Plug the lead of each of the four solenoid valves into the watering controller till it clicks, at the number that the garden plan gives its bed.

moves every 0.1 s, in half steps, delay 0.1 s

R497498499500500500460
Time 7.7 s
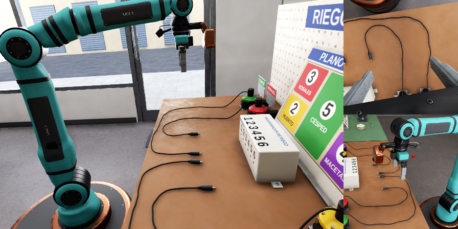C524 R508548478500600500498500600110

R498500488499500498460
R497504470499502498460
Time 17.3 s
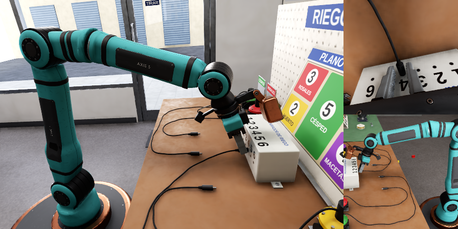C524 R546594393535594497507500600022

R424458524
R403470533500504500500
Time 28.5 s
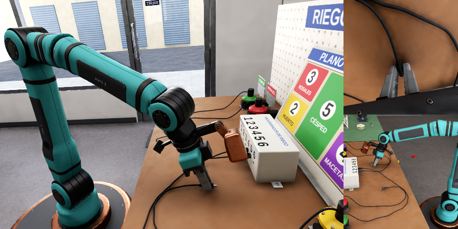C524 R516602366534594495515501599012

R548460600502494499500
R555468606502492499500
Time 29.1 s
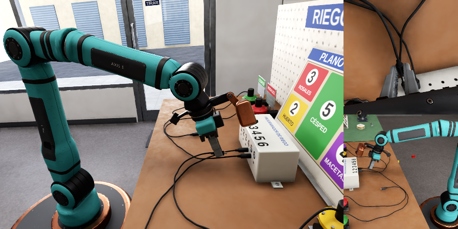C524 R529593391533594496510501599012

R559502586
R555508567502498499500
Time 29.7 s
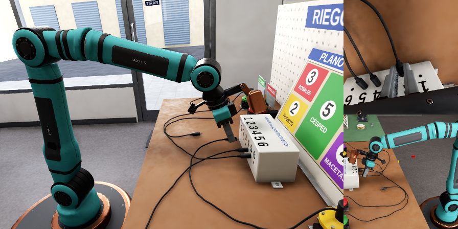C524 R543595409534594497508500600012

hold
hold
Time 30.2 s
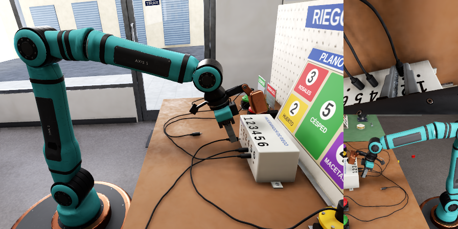C524 R544595410534594498508500600012

R510498499
R513496500
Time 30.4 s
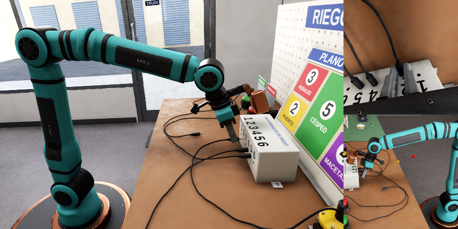C524 R545595409533594497508500600012

R512496498
R513496500
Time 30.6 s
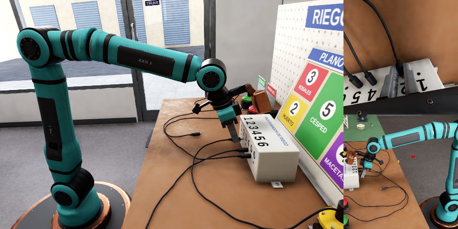C524 R546595409533594497508500600012

R515498500
R516498499
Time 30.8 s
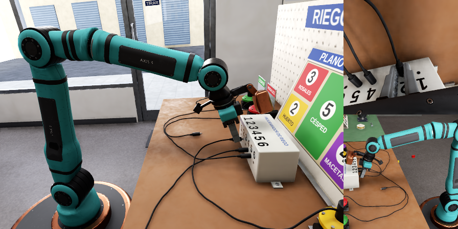C524 R547595409532595497508500600013

R518498498
hold
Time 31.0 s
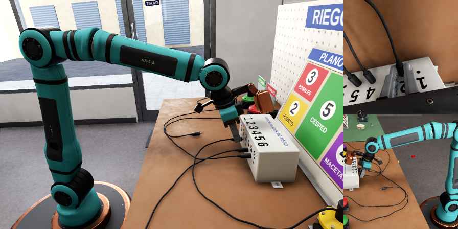C524 R547595409532595497508500600012

R510498499
hold
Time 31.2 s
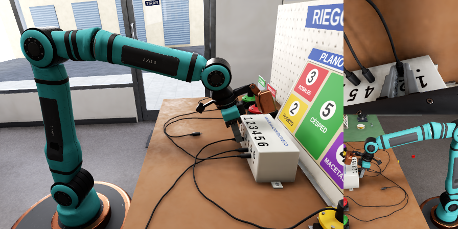C524 R548595409532595497508500600012

hold
R502498499
R496498501
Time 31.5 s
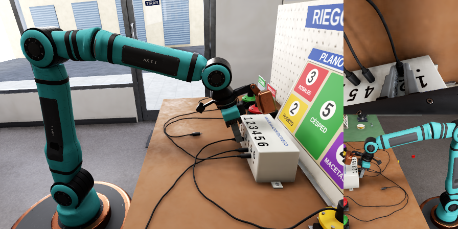C524 R548595409531595497508500600012

hold
R494496502
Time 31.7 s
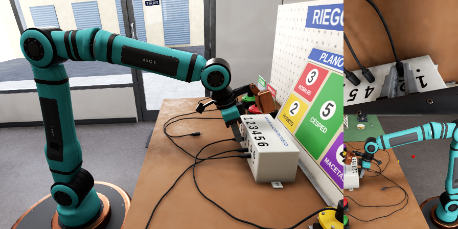C524 R548595409533595497508500600012

hold
R496496501
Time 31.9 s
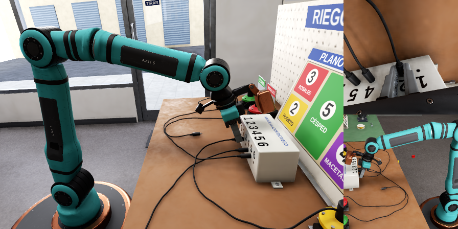C524 R548595409533594497508500600012

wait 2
R498496501500500500510
hold
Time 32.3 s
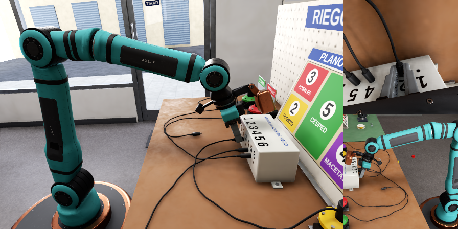C524 R548595409533594497508500600012

hold
R500498500
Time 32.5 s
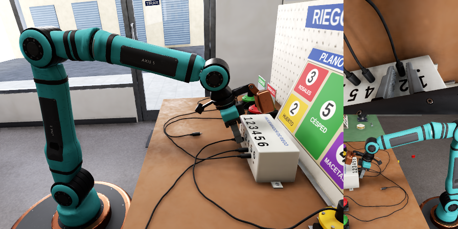C524 R548595409533594497508500600022

hold
hold
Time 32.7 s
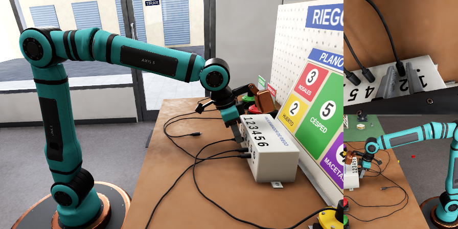C524 R548595409533594497508500600022

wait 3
R489476504
R474456510
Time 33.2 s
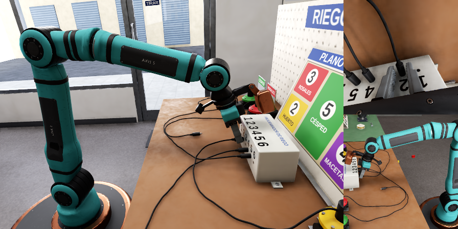C524 R548595409533594497508500600022

R448444533
R423450556500498500500
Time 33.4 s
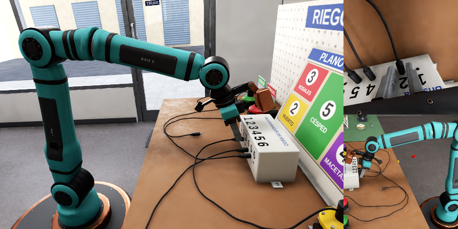C524 R547593410533594497508500600022

R409466577
R401480586500496500508
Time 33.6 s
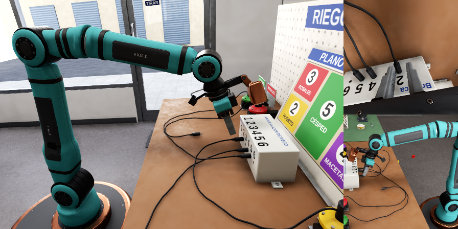C524 R541588414533594497508500600022

R401496592
R403506590
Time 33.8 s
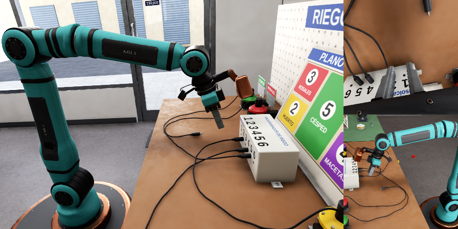C524 R533586421534594497507500600030

R411516583502498499500
R422524573
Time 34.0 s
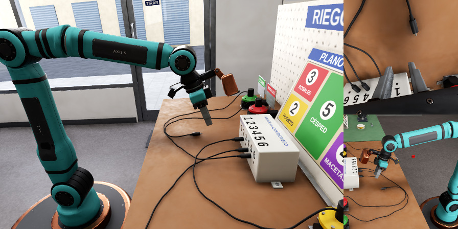C524 R524586429534594497506501600030

R445530551502498499500
R466530532
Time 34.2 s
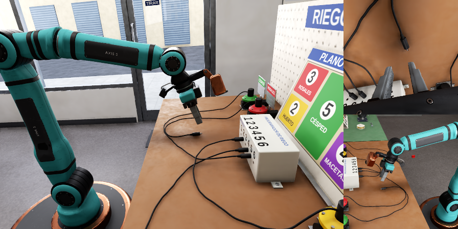C524 R517588435534594498506500600030

R485522513
hold
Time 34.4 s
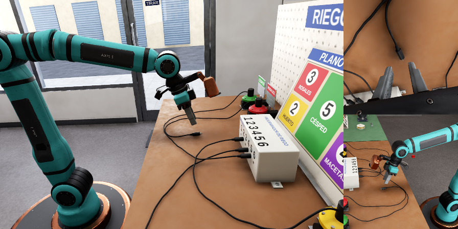C524 R514591439534594498505500600030

hold
hold
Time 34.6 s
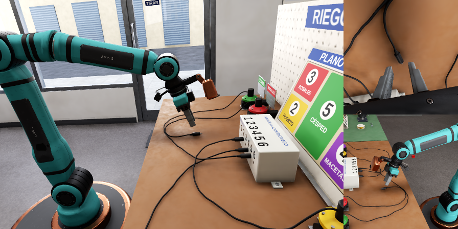C524 R513593439534594498505500600030

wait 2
R505514496500488500500
R513532494500478500500
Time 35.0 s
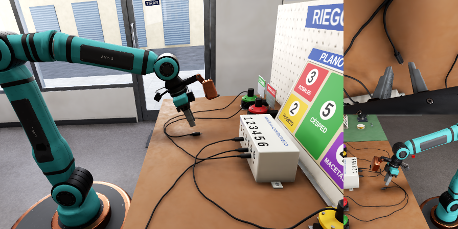C524 R513593439534594498505500600030

R515548493500476500500
R511552496500482500500
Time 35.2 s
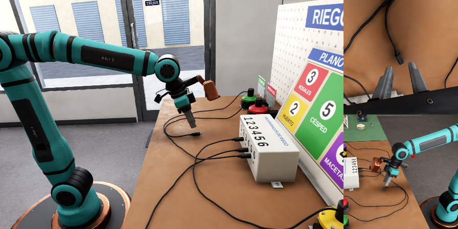C524 R514595439534594500500500600030

R504544499500490500500
R500532500
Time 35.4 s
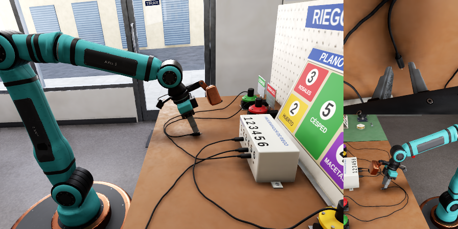C524 R515600438534594503493500600030

hold
R498504501
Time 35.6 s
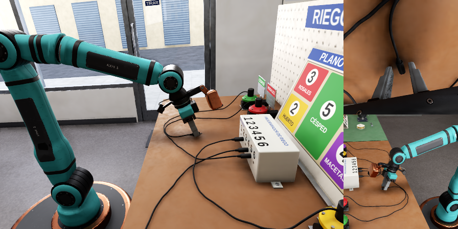C524 R516603438534594503491500600030

hold
hold
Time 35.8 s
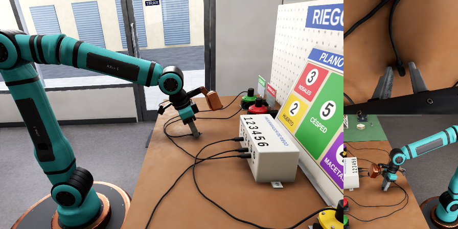C524 R516604438534594503491500600030

R498498501500500500470
hold
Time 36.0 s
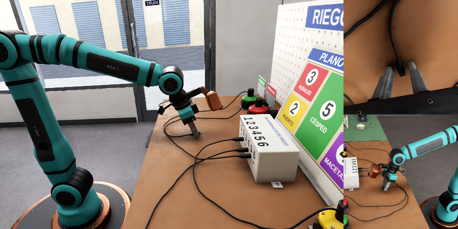C524 R516604438534594503491500600029

hold
hold
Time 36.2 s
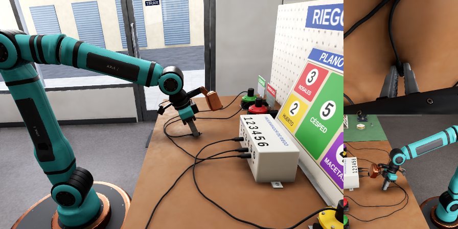C524 R516604438534594503491500600012

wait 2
R502480493
R507462483
R521446460499504498500
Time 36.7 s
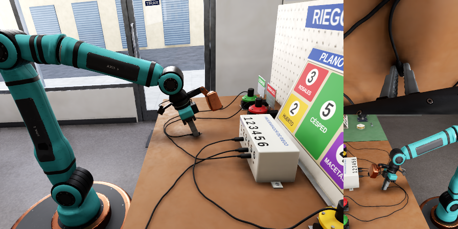C524 R516604438534594503491500600012

R534444437500508500500
R547454418500512500500
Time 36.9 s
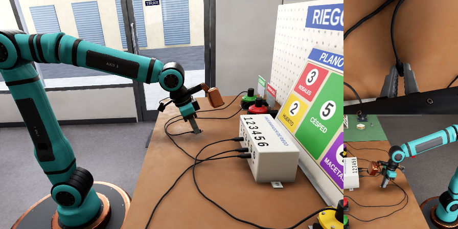C524 R517599436534594503491500600012

R555464407500516500500
R560476403497518499500
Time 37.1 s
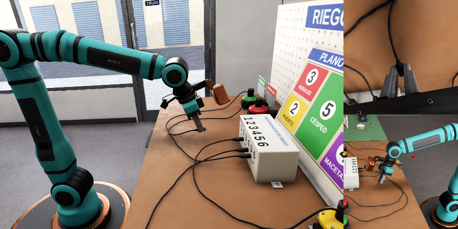C524 R521595429534594502495499600012

R562484403497518499500
R563492409497514499500
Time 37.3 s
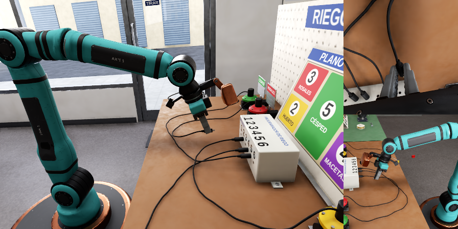C524 R526593421534594501500499600012

R561500416498510501500
R556508432
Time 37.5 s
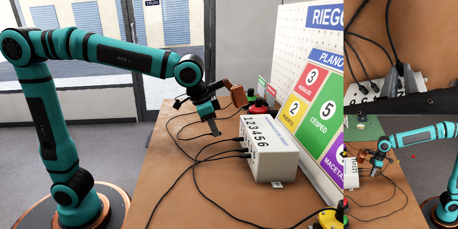C524 R532592413534594499505500600012

R548514447
R537516470499502498500
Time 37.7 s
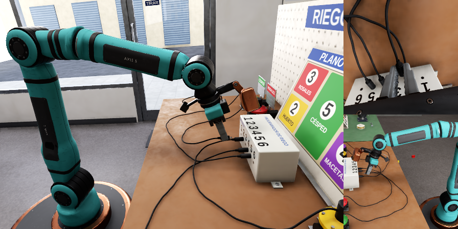C524 R537592406533594498507500600012

R524514484
R513506494
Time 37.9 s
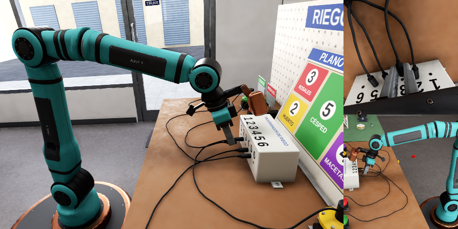C524 R541594402533594498507500600012

hold
hold
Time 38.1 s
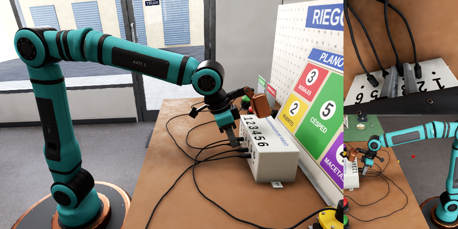C524 R543595402534594497508500600012

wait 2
R503498501
R506498500
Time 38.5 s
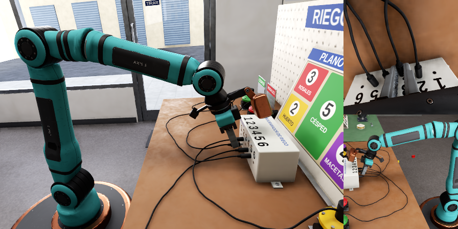C524 R543595401534594497508500600012

R511498501
R513498500
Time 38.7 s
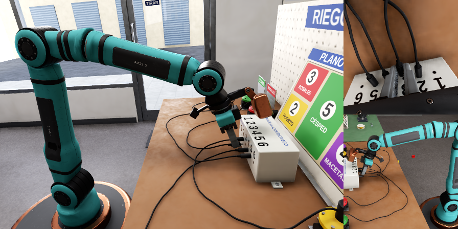C524 R544595401534594497508500600012

R513498500
R513496500
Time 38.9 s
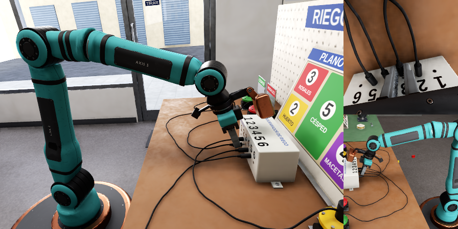C524 R545595401534594497508500600012

R513498500
R515498500
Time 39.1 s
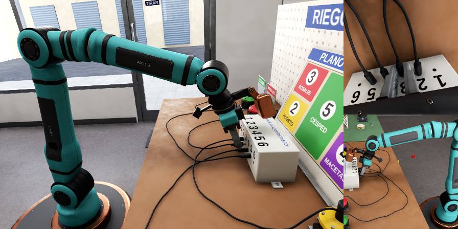C524 R546595401534594497508500600012

R516498499
R518498498
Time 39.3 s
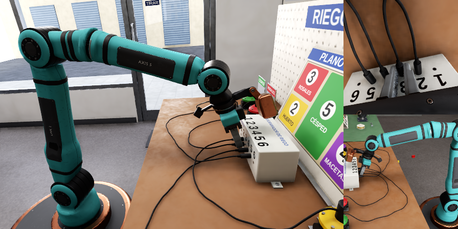C524 R546595401533594497508500600012

hold
hold
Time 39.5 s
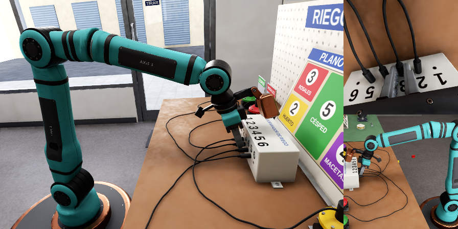C524 R548595401533594497508500600013

R502498499
R496498501
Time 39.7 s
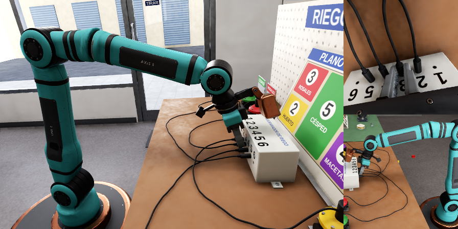C524 R548595401532595497508500600012

R494498502
hold
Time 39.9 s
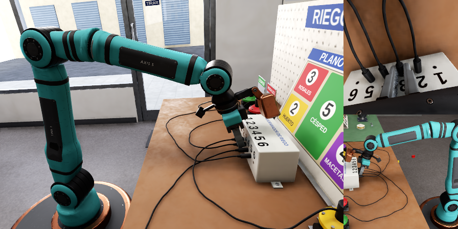C524 R548595401533594497508500600012

hold
R496498501501498502510
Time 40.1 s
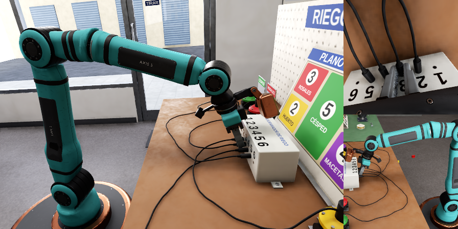C524 R548595401534594497508500600012

R498498501
hold
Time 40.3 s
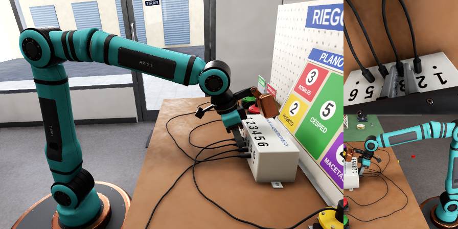C524 R548595401534594497508500600018

R500496500500500500500
hold
